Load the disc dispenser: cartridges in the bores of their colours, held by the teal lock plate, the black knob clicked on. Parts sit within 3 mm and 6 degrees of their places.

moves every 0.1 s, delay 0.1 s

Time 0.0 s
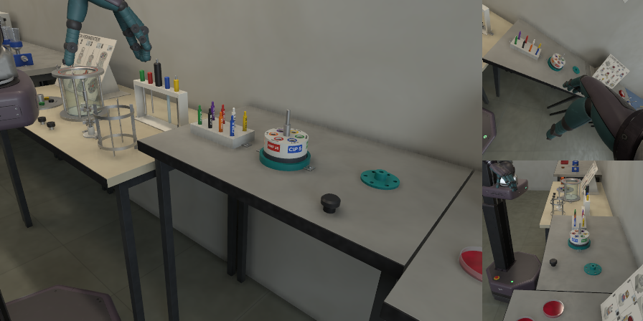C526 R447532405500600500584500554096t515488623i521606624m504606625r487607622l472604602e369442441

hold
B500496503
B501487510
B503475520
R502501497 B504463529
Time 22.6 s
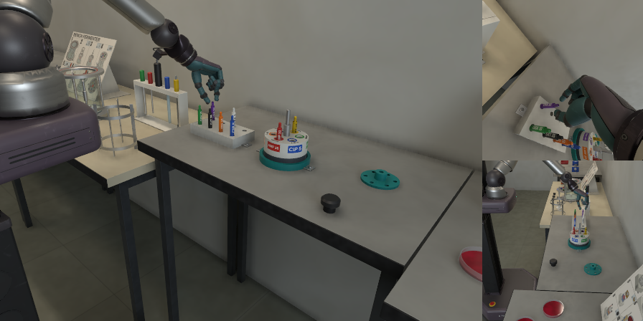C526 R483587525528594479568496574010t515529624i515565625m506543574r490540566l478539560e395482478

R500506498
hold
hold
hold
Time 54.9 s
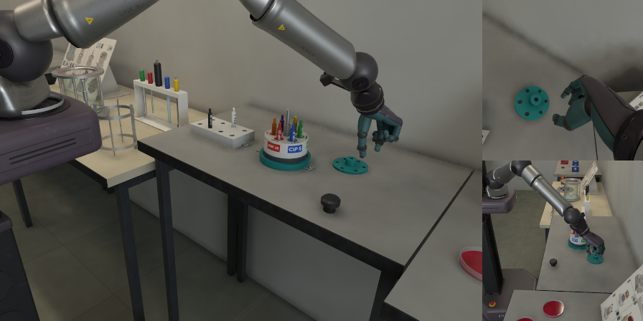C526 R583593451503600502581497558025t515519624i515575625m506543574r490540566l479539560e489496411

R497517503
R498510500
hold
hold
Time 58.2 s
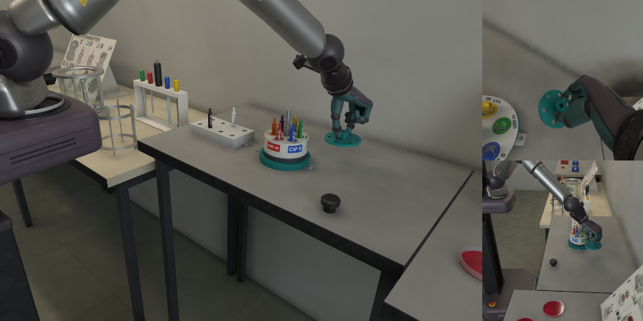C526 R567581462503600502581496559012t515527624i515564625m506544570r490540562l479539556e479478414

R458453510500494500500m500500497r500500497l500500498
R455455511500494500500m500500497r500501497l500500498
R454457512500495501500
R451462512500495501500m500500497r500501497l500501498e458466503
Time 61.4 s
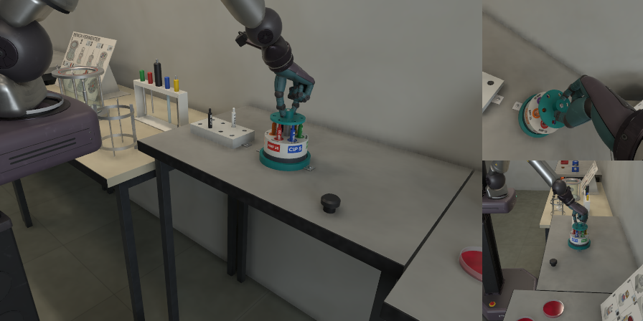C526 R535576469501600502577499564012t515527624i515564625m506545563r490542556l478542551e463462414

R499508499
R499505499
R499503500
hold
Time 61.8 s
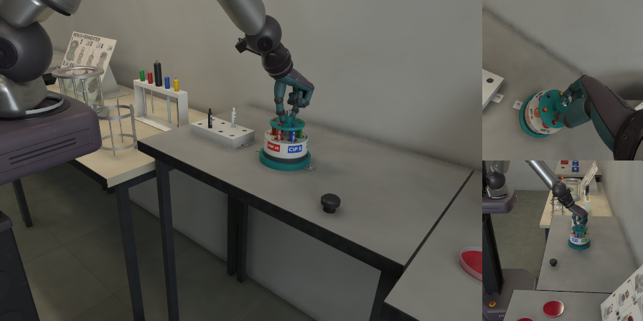C526 R536578469501600502577498564012t515527624i515564625m506545563r490542556l478542551e465463414

hold
R499499500t501509498i501492498
Rt500499500i500499500
R499498499t500498500i500502500
R499497499t500496500i500504500
Rt500497500i500504500
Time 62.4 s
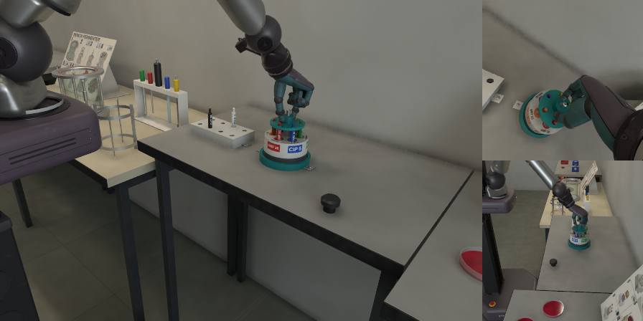C526 R535578469501600502577499564016t515525624i515567625m506545563r490542556l478542551e465463414

R499495499
R499485500i500503500m500499505r500500503l501498503
R499472499m500498507r500499503l501497504
R500459495m500499509r500498507l500499504
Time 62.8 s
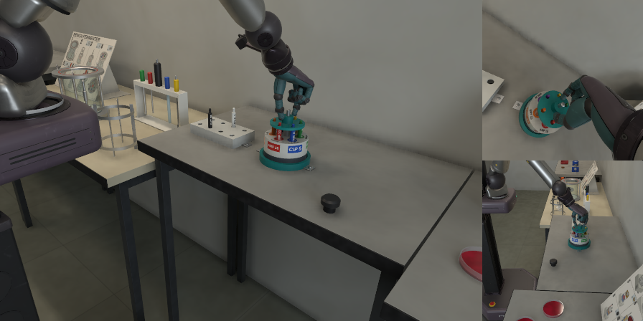C526 R535573469501600502577498564019t514523624i515570625m507543567r490542558l478540553e462461414

R502455487t501495500i500506500m500500506r500500504l500499502
R506466472t501491500i500509500m500501504r500499503l500500502
R509483455i500508500r500500502
R512500444r500500502l501500502
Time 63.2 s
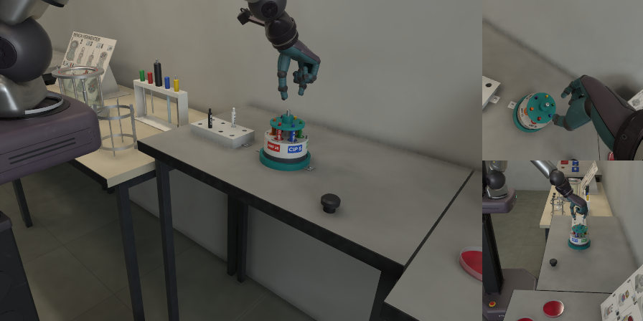C526 R538561460501600501577498564031t515515624i515579625m507544573r490541563l478540556e455456409

R513509442501499499500m500500501r500500502
R512515443r500500502l501500502
R512519444
R511522446r500500502l500500502
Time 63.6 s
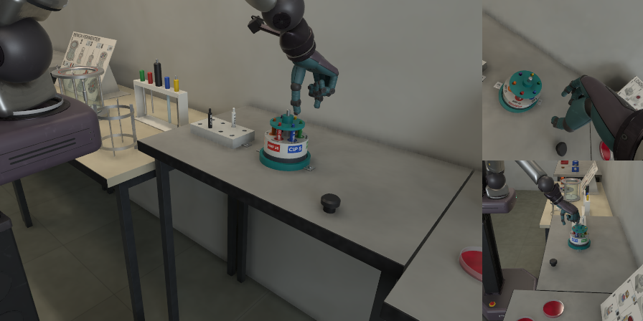C526 R544566439502600502577497564033t515514624i515580625m506544574r490541565l479540558e459459394

R511525447
R511528449500499499500
R510531451
R509535455
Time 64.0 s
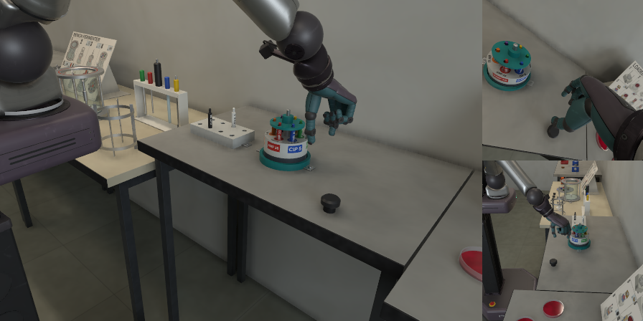C526 R549576421502600502576497565033t515513624i515580625m506544574r490541566l478540559e465468380

R508539460
R506540470
R503538481
R501531491
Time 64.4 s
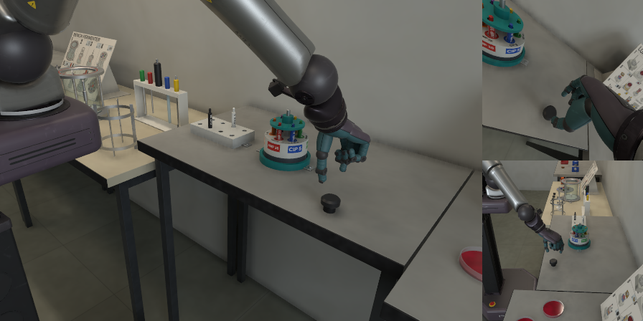C526 R552591409502600503576497565033t515513624i515580625m506544574r490541566l478540559e470479369

R500524496
R499514499
hold
hold
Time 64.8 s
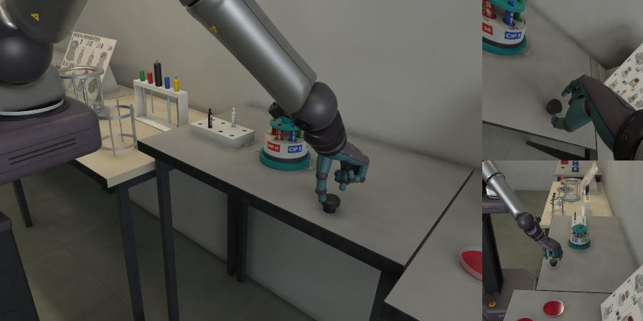C526 R552597408502600502576497565033t515513624i515580625m506544574r490541566l478540559e473484367

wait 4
R499499501
hold
hold
hold
R498506500500499499500
R498513500t500505500i500495500
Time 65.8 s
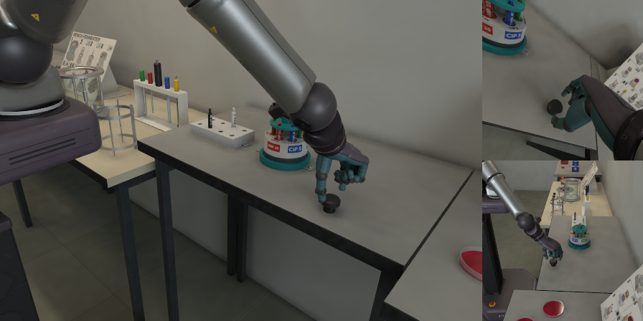C526 R552598408503600502576497565033t515513624i515580625m506544574r490541566l478540559e473485367

R498514500
R499510501500500500500t500505500i500495500
Rt500504500i500495500
R499502500t500504500i500495500
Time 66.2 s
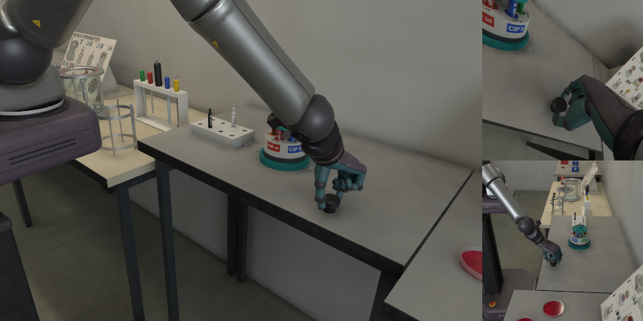C526 R552602408503600502576496565025t515519624i515574625m507544574r490541566l478540559e474488365

Ri500495500
R499497501t500504500i500499500
R498485504t500505499i501494499r500499499
R496472510t500511498i501488497m500500497r500500497l501500498
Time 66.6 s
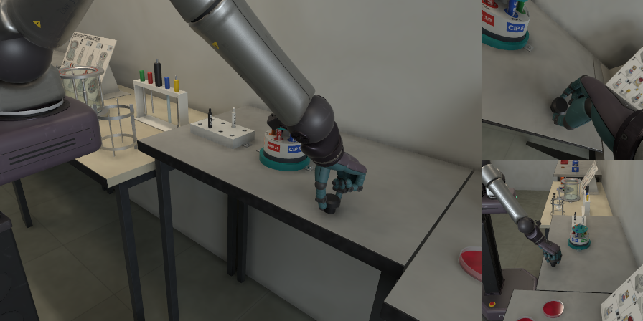C526 R552601408503600502576496565022t515521624i515572626m507544574r490541566l478540559e474487366

R494459522t501516496i502482495
R491453533i502483496m500500497r500500497l501500497e487460533
R489452541t501517496i502483496m500500497r500500497e486458540
R488453545m500500497l501500498e484461542
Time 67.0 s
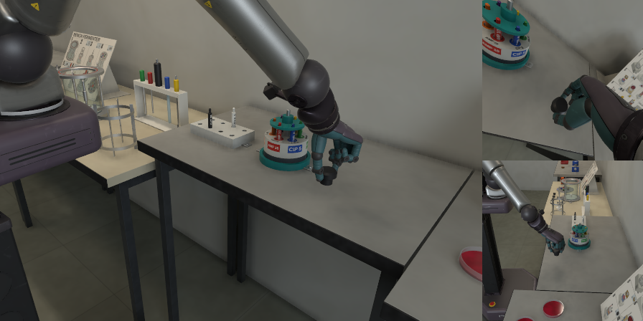C526 R549585419503600502576496565020t515522624i515570625m507544570r490540563l479540557e469474376

R488455548m500500497r500500497l501500498
R487457549
R487459551m500500497r500501497l500500498
R487460551
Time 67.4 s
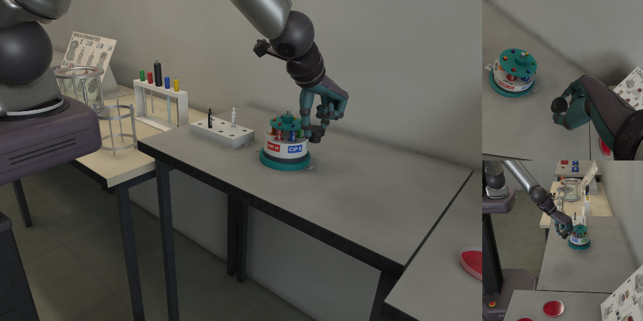C526 R544569436503600502576496565020t515522624i515570625m507544567r490540560l479540554e461461391

R486462553m500500497r500501497l500500498
R486465554
R485471556m500501498r500501498l500501498
R486479555
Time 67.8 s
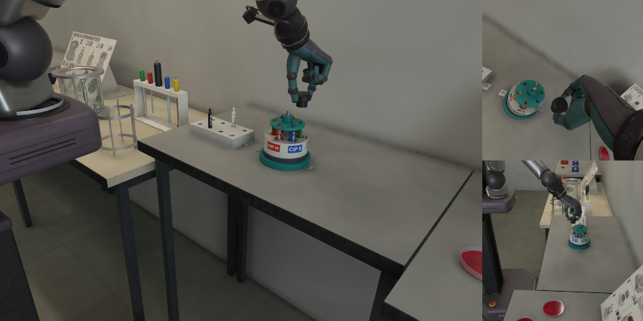C526 R539557456503600502576496565021t515522624i514570625m507544564r490541557l479540552e453454406

R488501543
R492521528m500501499r499501499l500501499
R496530512
R499526503
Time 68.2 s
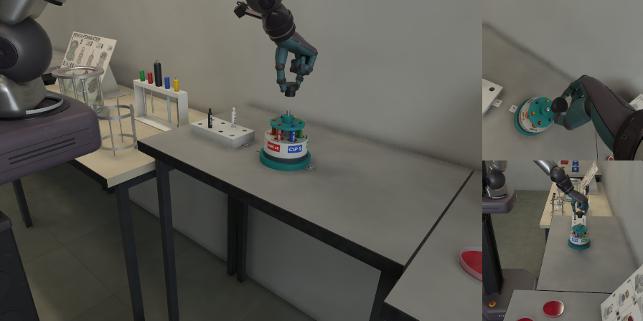C526 R535561469503600502576497565021t515522624i514570625m507545563r490542556l478541551e454456413

R499515500
hold
R499501499
hold
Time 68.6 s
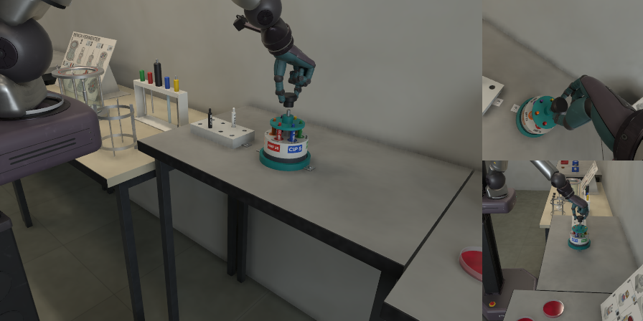C526 R535565469503600502576496565021t515522624i514570625m507545563r489543556l478542551e457457413

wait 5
R500499499
hold
hold
hold
R499502500
R499504500
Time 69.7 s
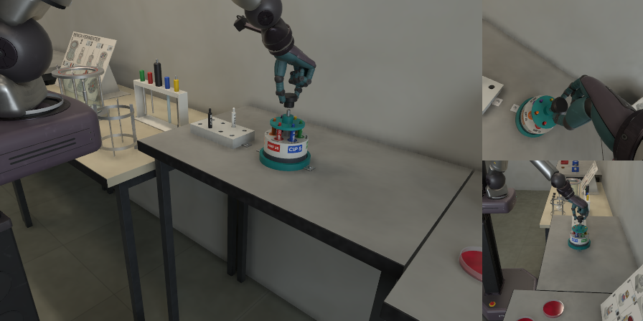C526 R535565469503600502576496565021t515522624i514570625m507545563r489543556l478542551e457457413

R499507500500500501500
R499508500
R499509500
R499508500
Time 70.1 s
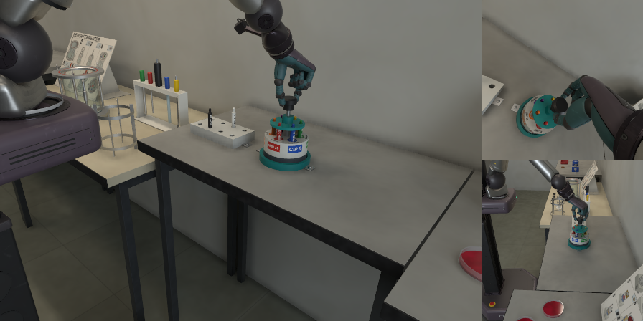C526 R535568469502600502576497565021t515522624i514570625m507545563r489543556l478542551e459459413

R499507499
R499505499
R499503500
R499501500
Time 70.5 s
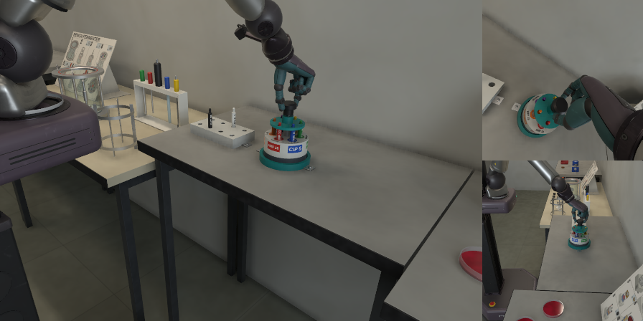C526 R535571469502600502576497565021t515522624i514570625m507545563r489543556l478542551e461460413

hold
hold
Rt500509499i502491499
Rt500499500i500499500
Rt500498500i500502500
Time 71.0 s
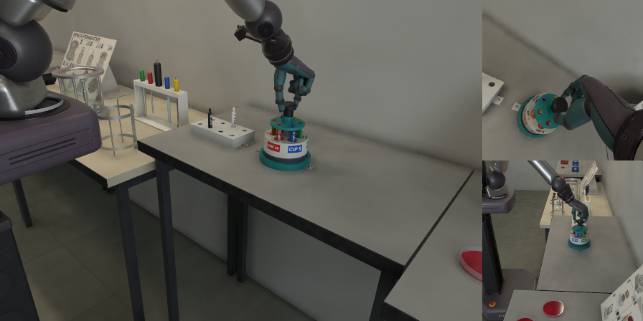C526 R535571469502600502576497565022t515521624i515571625m507545563r489543556l478542551e461460413

Rt500496500i499504500
hold
hold
Ri500502500m500499505r500500503l500499504
Ri501502500m500498507r500499504l500499503
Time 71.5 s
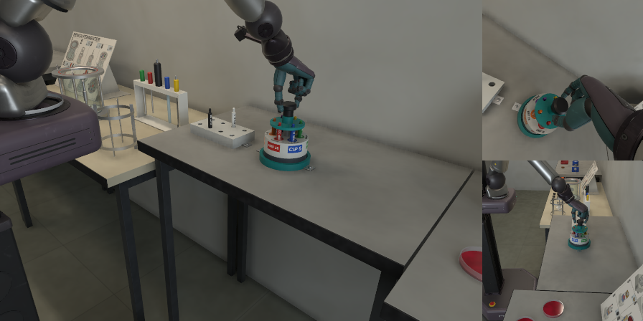C526 R535571469502600502576497565028t515517624i514575625m507545563r489542556l478541551e461460413

Rm500498507r500498507l501498506
Rm500500506r500499504l501500503
R499496499t500498500i500502500m500500505r500500504l500501503
R499492499500500499500r500500502l500500502
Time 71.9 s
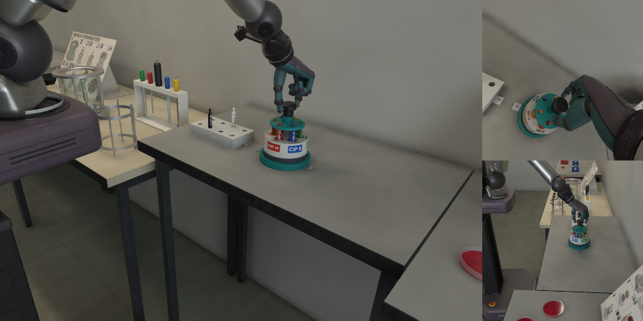C526 R535571469502600502576497565029t515517624i515577625m507544572r490541563l478540557e461460413

R499488499r500500502l500500502
R499487499r500500502
R499488500t500512500i500488500r500499502l501499502
R499491500
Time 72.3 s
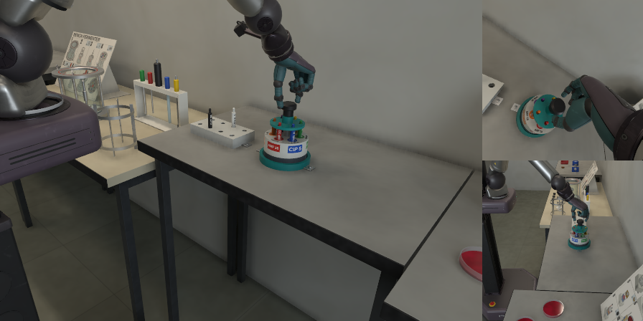C526 R535567469503600502576497565030t515516624i515578625m507543574r490541565l478540558e458458413

Rt500512500i501487500l501499501
R499497499t500510500
Rt500503500i500494500
Rt500503500i500496500
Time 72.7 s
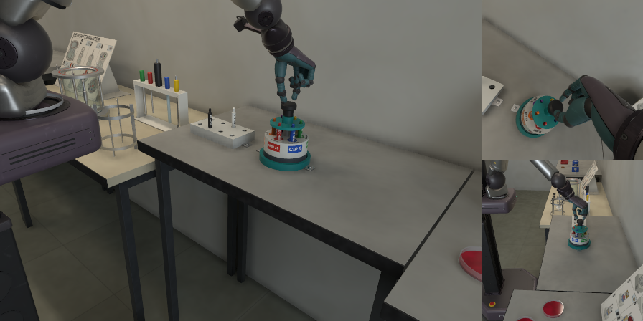C526 R535565469503600502576497565008t515530624i516564626m507543574r490540566l479539560e457457413

Ri500497499
Rt500507498i501492498m500500499r500500499l500500499
R499500499t500502499i500497499m499500500r501500500
Rt500507498i501492498m500500498r500501498l500500498
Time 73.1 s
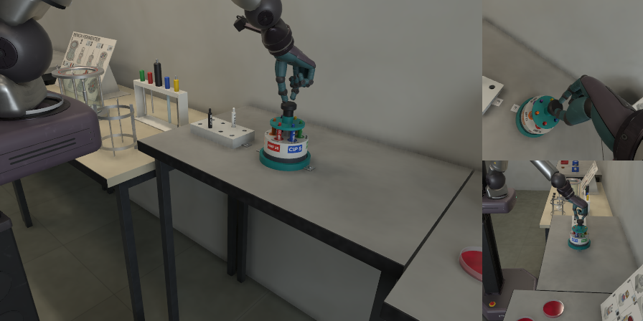C526 R535565469503600502576497565001t515534624i516557624m507543574r490540566l479539559e457457413

Rt500497501i500504501m500500501r500500501l500500501
R500501499t500503500i500498500m500500499r499500500l501500500
R500502499t500497502i499506502m500500501r500500501l500500501
R499505500t500498501
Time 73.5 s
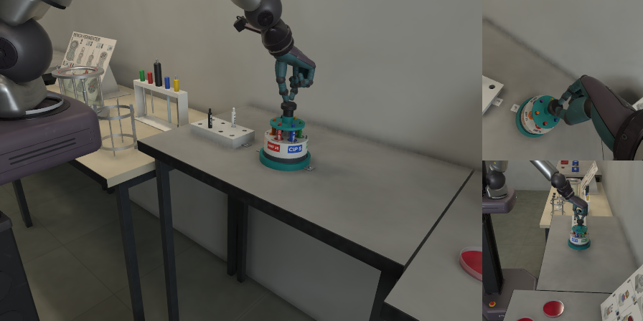C526 R535566469503600502576497565000t515536624i516556625m506543573r490540566l479539559e458458413

R499508500m500500501
R498512500
R499516500
R499520499
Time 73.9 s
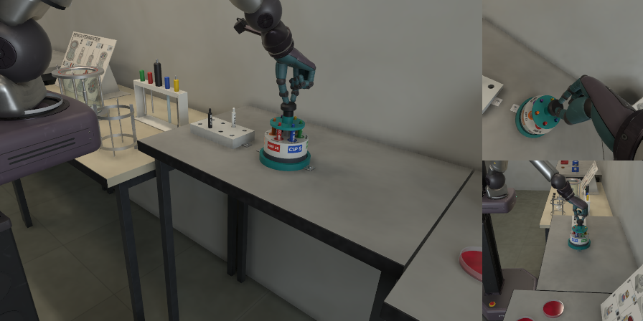C526 R535567469503600502576496565003t515534624i516560626m506544574r490540566l478539559e459458413

R499523500
R499525500t500498501
R499526500
Ri500500499
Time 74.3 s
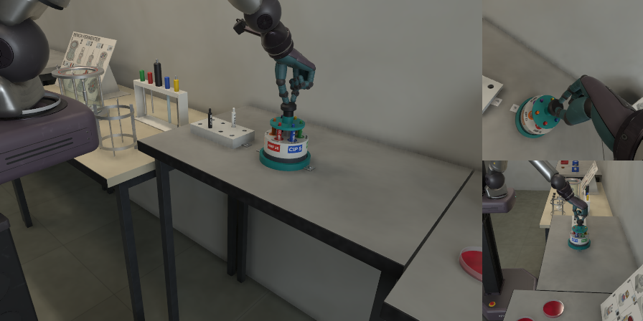C526 R535567469504600503576496565003t515534624i516560626m506544574r490540566l478539559e459459413

R499522500
R499515500t500497502
R499508500t499482501i499514499
R499501500t499474501i499522499
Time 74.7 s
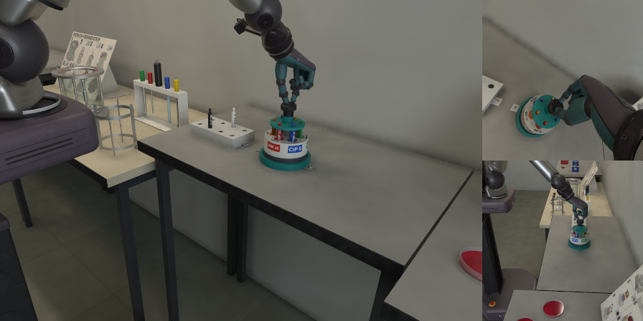C526 R536567469502600502576497565003t516534624i516561625m506544574r490540566l478539559e458458414

R498497500t499471500i499517500
R497496499i500506501
R498494499t500499500
Rt500507500
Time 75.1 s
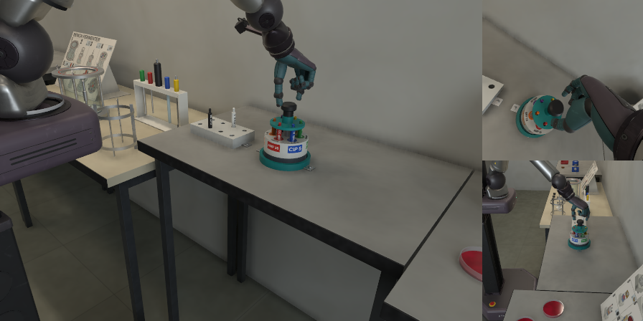C526 R535566469502600502576497565040t514507624i515579625m506544574r490540566l478539559e458458413

hold
hold
Rt500502500
hold
R499500499
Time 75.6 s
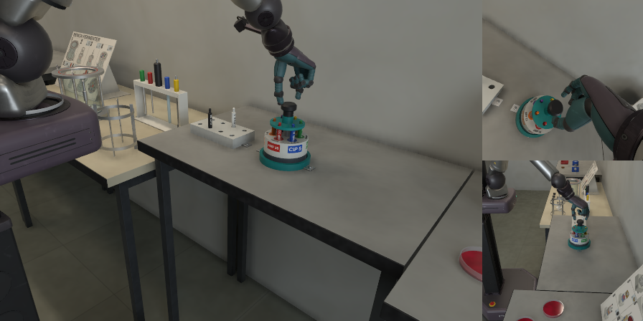C526 R535566469503600502576497565031t514515624i515578626m506544574r490540566l478539559e457458413

hold
R499503499
R499507500
R499510500
R499512500
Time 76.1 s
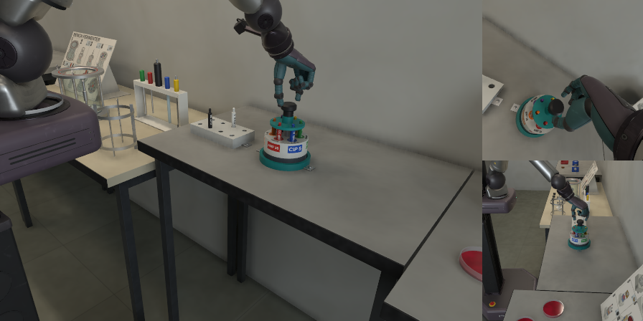C526 R535568469503600502576497565031t514515624i515578626m506544574r490540566l478539559e459458413

R499510499t500505500i500495500
R499506499
Ri500495500
Rt500504500i500494500
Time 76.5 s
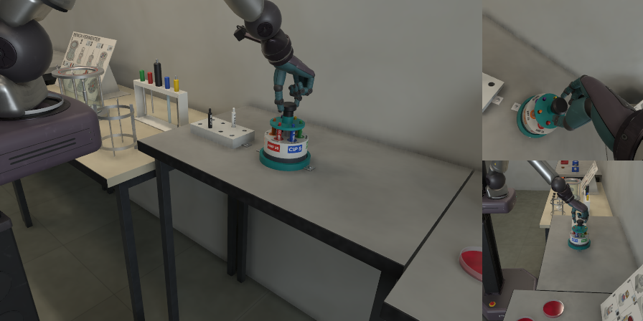C526 R535571469503600502576497565025t515519624i515574626m506543574r490540566l478539559e461460412

Rt500504500i500494500
R499498500i500497500
Ri501495499
R499498499t501510498i501488497m500500497r500500498l501501498
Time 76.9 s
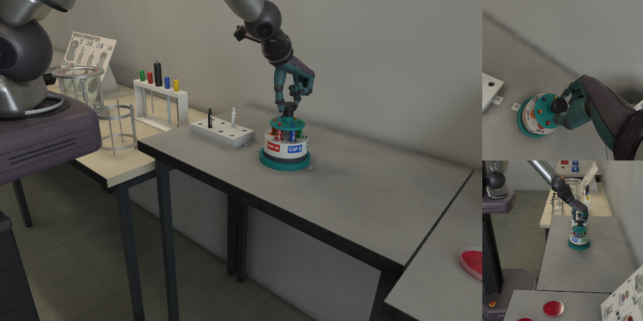C526 R535571469503600502576497565022t514520625i515571626m506543574r490540566l478539559e460460413

R499498499t502517496i502482495r500500497
Rt502517496m500500497l501501497
Rt502518496i503481495m500500497r500500497
Rm500500497r500500497l500500498
Rm500500497l500500498
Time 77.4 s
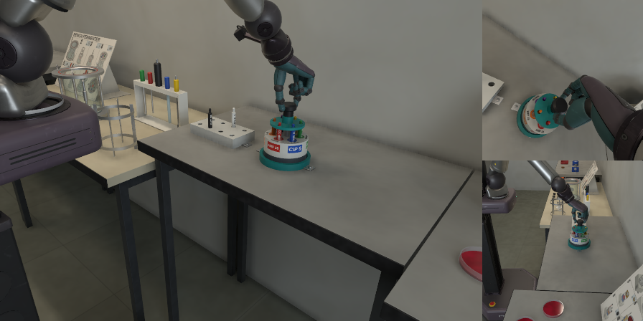C526 R535571469503600502576497565020t515522624i515570625m507544570r490540562l479540556e460460412

R499498500m500500497r500500497l500500498
R499499500t501509498i501490498m500500499r500500499l500500499
R499500500t500501500i499500500m500500502r500500501l500500501
Rt500498500i500502500
Rt500496500i500504500
